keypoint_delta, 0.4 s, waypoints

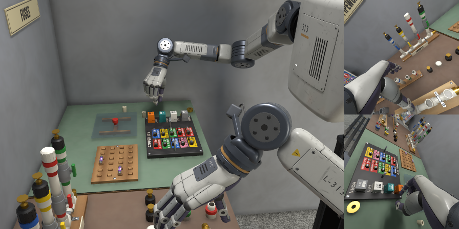R -59 542 1183, -2 100 1, -39 0 -92, 9, tips 15 30 123, 16 64 124, 6 43 74, -10 40 65, -21 39 59. L 38 425 416, 0 100 -1, 99 0 12, 96, tips 15 12 123, 21 -106 124, 4 -106 125, -13 -107 122, -28 -104 102. Base. Camera 629, 0 46 89, 100 0 0

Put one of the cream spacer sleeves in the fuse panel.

R452537508488497518469497519t500496501i499502501m500500501r500500501l500500501 L500500500 B500500500
